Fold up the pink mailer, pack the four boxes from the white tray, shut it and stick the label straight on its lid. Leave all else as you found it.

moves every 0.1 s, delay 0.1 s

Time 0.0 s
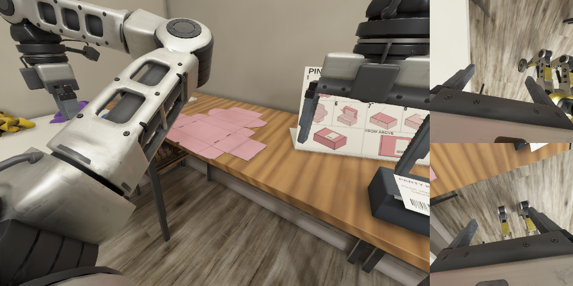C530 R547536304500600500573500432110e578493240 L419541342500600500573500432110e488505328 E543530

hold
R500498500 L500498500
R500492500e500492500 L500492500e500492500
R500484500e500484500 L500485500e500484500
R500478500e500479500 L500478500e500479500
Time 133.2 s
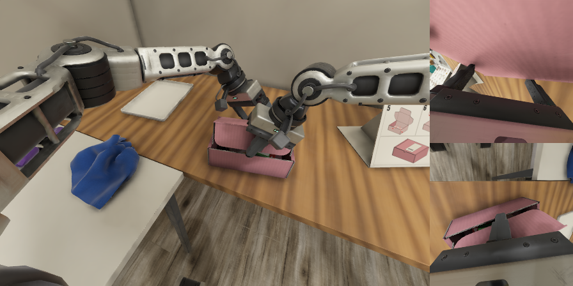C545 R522586326464593511408463515000e596513278 L534585357558581490447547570110e446531319 E514545

R502497501 L498513497
R500498495502499500500 L499509499502501504500
R500496490506499499500 L499509499502501507500
R502495486509500498500 L498513500502500509500
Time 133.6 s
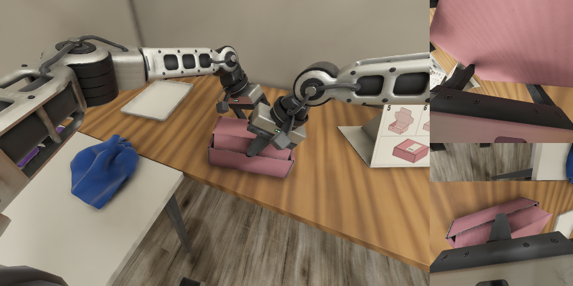C545 R522585325464592513409462515000e597512277 L534588356554584490445544571110e448531318 E514545

R503494484511500497500 L498516500502500510500
R502495487510500498500e503480489 L498514501502500509500
R501497491507500499500 L498511501502499507500
R501499495 L499507501501499504500
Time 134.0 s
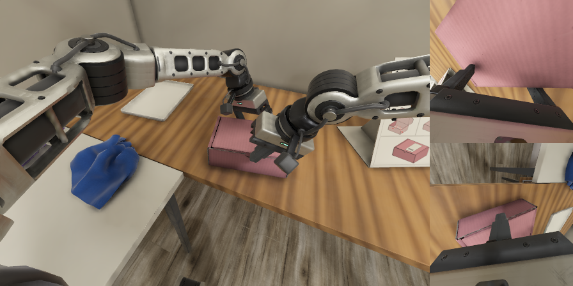C545 R523583319467591526407463509000e599504272 L534592356543590491441536573110e453530318 E514545

R500500498501500500500
hold
hold
hold
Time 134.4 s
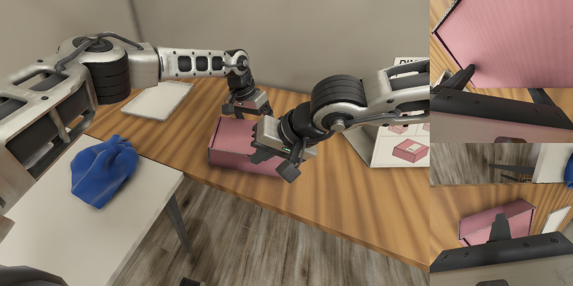C545 R523583318467590529407463508000e599503271 L533592356541591492440534573110e454529318 E514545

hold
R501500501
R501500502
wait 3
R505499497500499498516 L499497502
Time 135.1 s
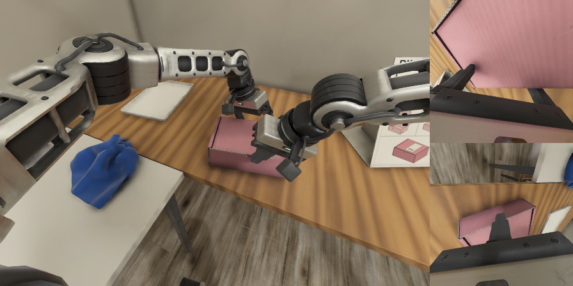C545 R523582318467590529407463508000e599503271 L534593356541591492440534573110e454530318 E514545

R512496494501497497538 L497486504501500502496
R522490488502495495500 L495468506501499501500
R531486483503493492504 L491458507500498501474
R540483478505491489500e523487465 L485465506499495503500
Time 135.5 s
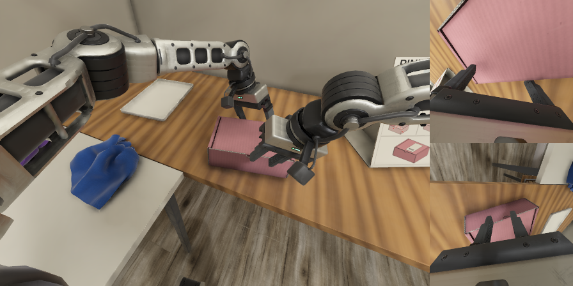C545 R527581316469590529406466505038e603501267 L533588357540591492440533573106e454526318 E514545

R547482474505490487500e526489456 L480478504498493505468
R550481472505489487500e531499450 L476489502498491506500e488484498
R551481471505489487500e534514445 L474494502498489507464
R552481471505489486500e532524443 L474495502497489507500
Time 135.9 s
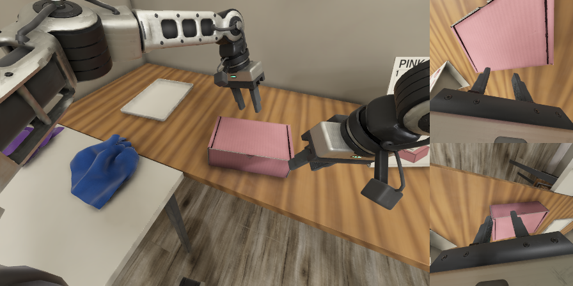C545 R548573305481593533402485488040e615498249 L524575359535593494431530565048e449518317 E514545

R553483471505489486500e527532440 L475496501497490507481
R554485471505489486500e522539436 L479497501498491505500
R554486471505488486500 L486498500499494504500
R554487471505488486500 L493499501499497502500
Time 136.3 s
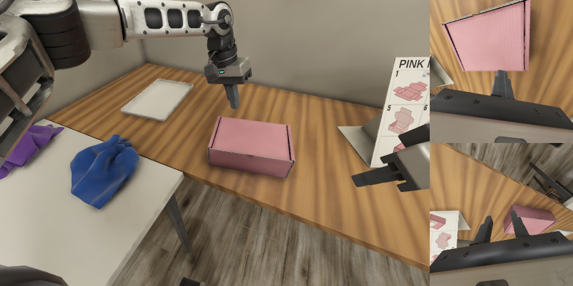C545 R570565292494592539404506472040e627511222 L514573360527596495419526553000e443514317 E514545

R556489472505489486500 L498500500
R556492471505489486500
R555495469505489485500
R555497469505489485500e471561461
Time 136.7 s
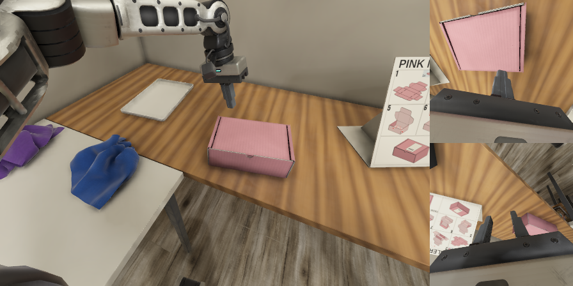C545 R593560280504588547414527457040e626538197 L512573360526596495417525550000e443513316 E514545

R556498469505489486500e467550465
R557499470505489486500e466536466
R557500469505490485500e467528472
R557499469505490485500e471524481
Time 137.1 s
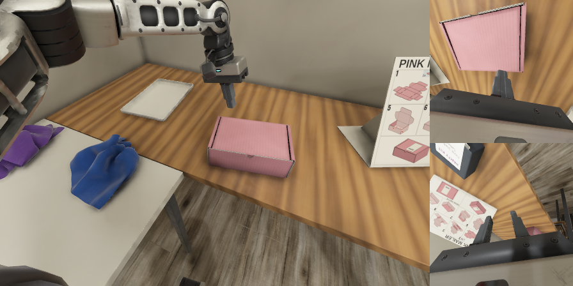C545 R617559267513582556430547447040e613560181 L512573360526596495417525550000e443513316 E514545

R557500469505489486500e476520487
R556501470505489486500e482515492
R553505471505489486500e485513495
R543519476506490486500e481517496
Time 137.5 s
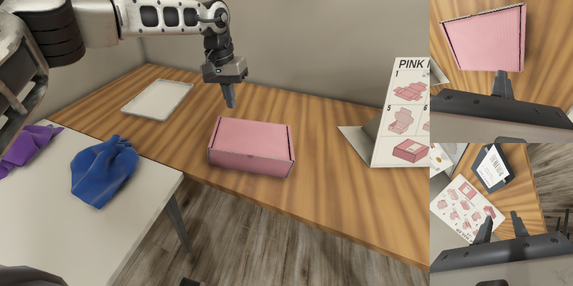C545 R640559254519574565450564441040e602569175 L512573360526596495417525550000e443513316 E514545

R533534483506490486500e476522498
R524543489505491488500
R517546495504492489500e477503485
R511542499503494492500e484488476
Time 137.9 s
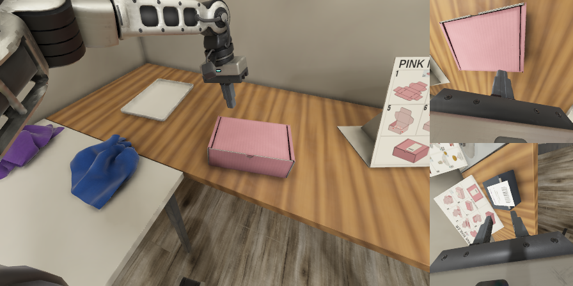C545 R655572247522564574473576442040e593577174 L512573360526596495417525550000e443513316 E514545

R508534501501497495500e492487482
R505522503e498494493
R502509502500500499500e499498498
hold
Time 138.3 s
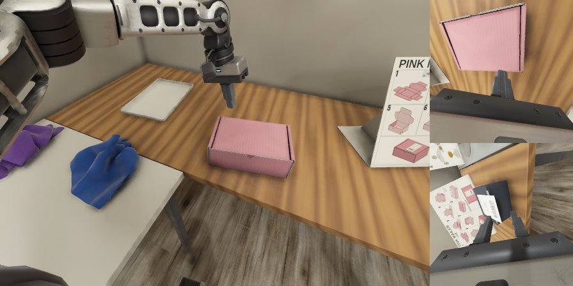C545 R659586247522560577483580442040e589573167 L512573360526596495417525550000e443513316 E514545

hold
R500500501
R502501506e506494499
R505501512e511487497
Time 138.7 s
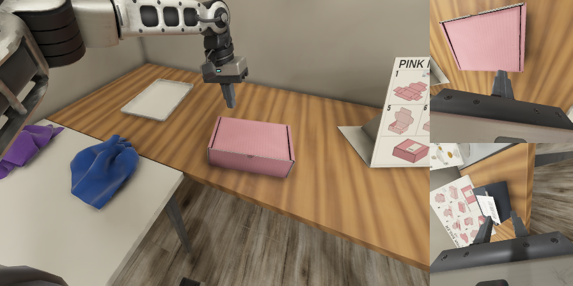C545 R659587248523560577483580442040e589573167 L512573360526596495417525550000e443513316 E514545

R507501516e515483498
R507501517e516483499
R505501515e514486500
R503500512500500500480e511490501
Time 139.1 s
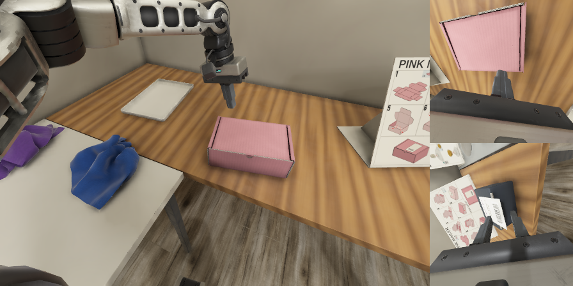C545 R662587254522560577483580442040e594567166 L512573360526596495417525550000e443513316 E514545

R502500507e506494501
hold
hold
R500500499500500500480
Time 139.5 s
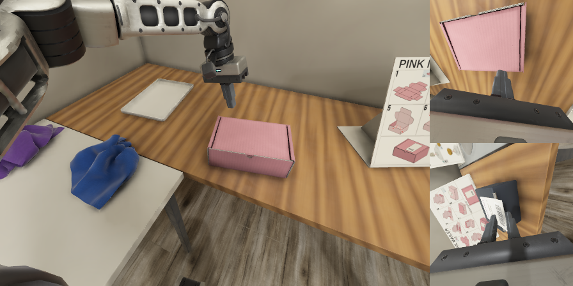C545 R663587257522560577483580442020e597564167 L512573360526596495417525550000e443513316 E514545

hold
R500503499
hold
R499506498
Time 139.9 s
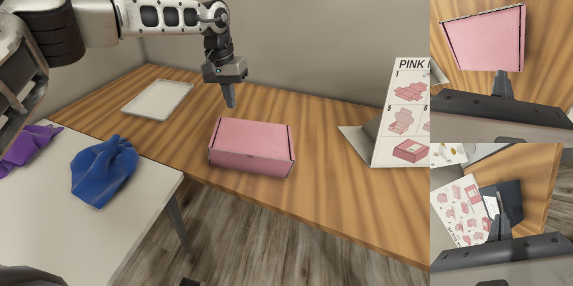C545 R663586258523558578484581444002e598564167 L512573360526596495417525550000e443513316 E514545

R499501498
R500494499
R500483499
R500470499e508490501
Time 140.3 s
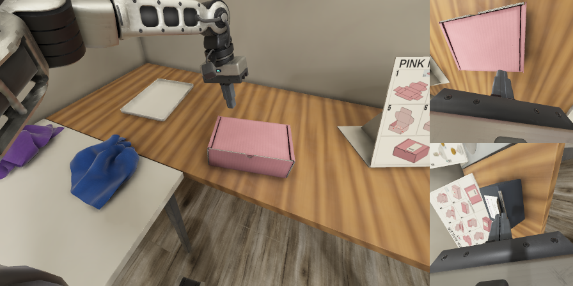C545 R663583258523559577483581443000e598563167 L512573360526596495417525550000e443513316 E514545

R499463499e508489501
R497461500498500501500e510486501
R489467505492500502500e515479503
R480476511486499504500e521475508
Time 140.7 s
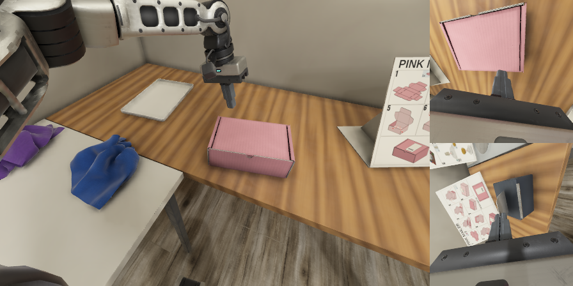C545 R662570257522561576483579442000e602558167 L512573360526596495417525550000e443513316 E514545

R471486518480499506500
R465492522476500507500
R461494524474500508500
R459494525474499508500
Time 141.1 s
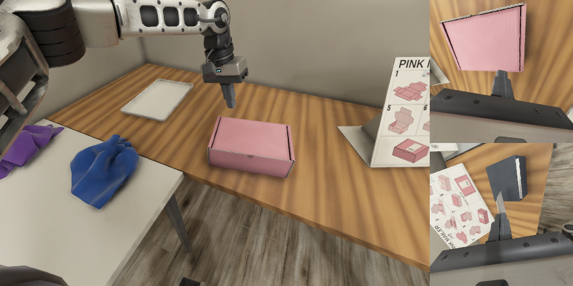C545 R649562266515584553477555419000e613545173 L512573360526596495417525550000e443513316 E514545

R458494527474499508500
R457494527475499507500
R454494529479499506500
R452494530483499505500
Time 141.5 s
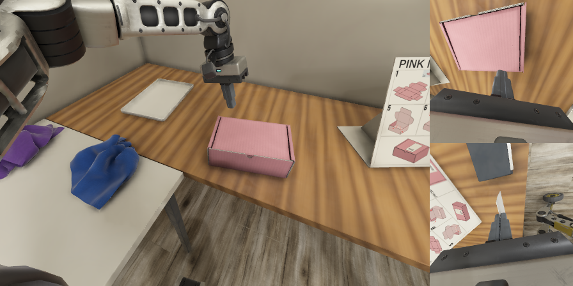C545 R633560275506597522474523406000e626531196 L512573360526597495417525550000e443513316 E514545

R450494531487499503500e505479557
R449495532491499502500e500480555
R449495532496499501500e496484550
R448498532498499501500e493486546
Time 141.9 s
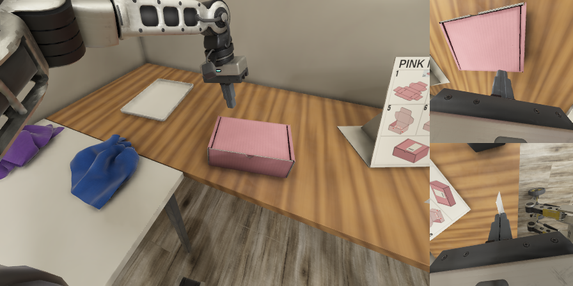C545 R608557290501600500475501403000e629523221 L512573360526597495417525550000e443513316 E514545

R447498533500499501500
R448498533
R448500533503499500500
R448500532506499499500
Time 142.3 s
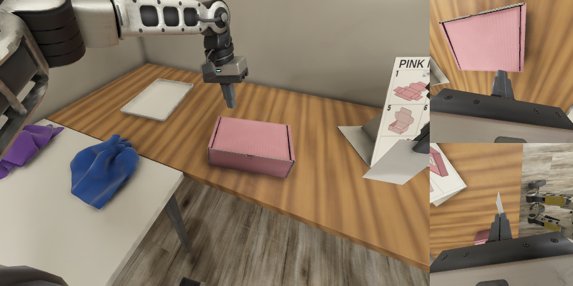C545 R586556304500600500476500403000e624517242 L512573360526597495417525550000e443513316 E514545

R449501532510499498500
R450501531514499497500e479490531
R454501529519499496500
R458501527523499495500
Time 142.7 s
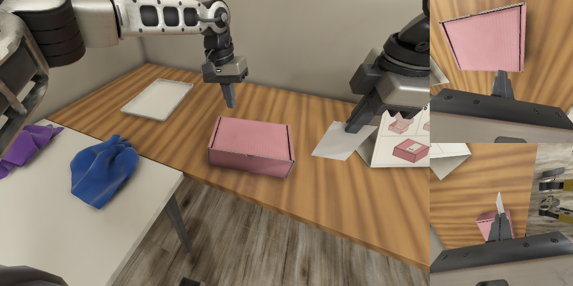C545 R564557318504599516478517404000e615513259 L512573360526597495417525550000e443513316 E514545

R460501526526499495500
R462501525527499495500
R464501523527499494500
R466503522527499494500
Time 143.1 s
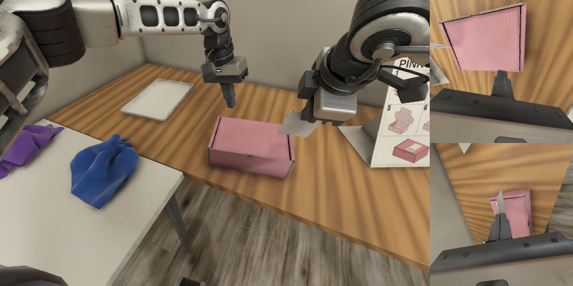C545 R546557328511585551482553417000e607511268 L512573360526597495417525550000e443513316 E514545

R468511521527499494500
R470519519526499495500
R476522515521499496500
R483520510515499498500
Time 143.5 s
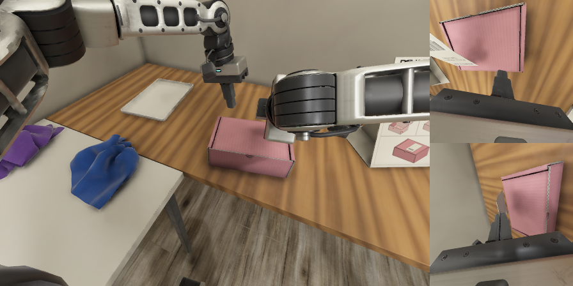C545 R533563337516559579489581442000e595514279 L512573360526597495417525550000e443513316 E514545

R491512505508500499500
hold
R500500501501500500500
hold
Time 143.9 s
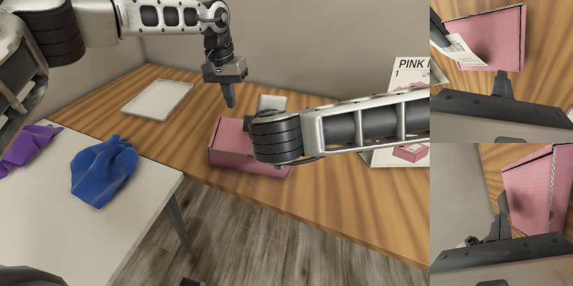C545 R529568339517550585490586451000e588519283 L512573360526596495417525550000e443513316 E514545

R501500500
hold
R500503501
R499508502500501499500e495501503 L501500500
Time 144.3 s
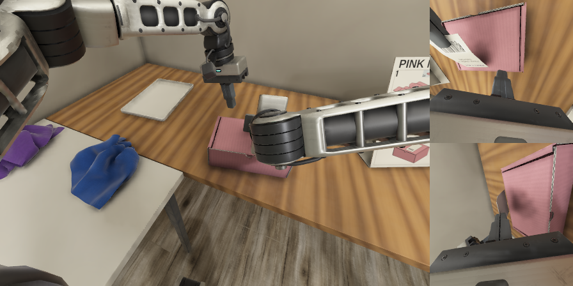C545 R529568339517550585490587451000e589519283 L512573360526596495417525550000e443513316 E514545

R498513501 L507503499
R498515498500501499500 L516508497
R498518494 L528514495500501501500
R498520491 L536517494
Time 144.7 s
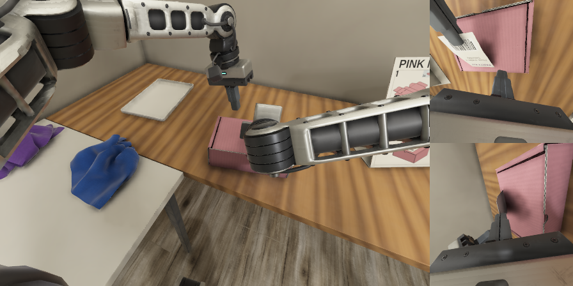C545 R529573338519550585490587451000e586521285 L517575359526597495417525551000e445514317 E514545

R498522490 L536519493
R498522491 L531519494500501500500
R498518493 L521519496
R500512496 L512517498
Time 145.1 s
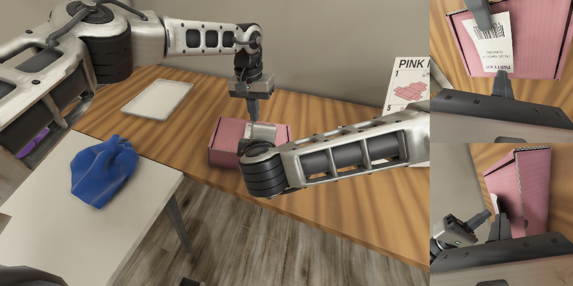C545 R528583335518550585490587451000e585527286 L531583356525597494418524552000e459519317 E514545

R500506499 L505513499
R500501500500501500518 L502509499
R500495503 L501506499
R501492504499500500515
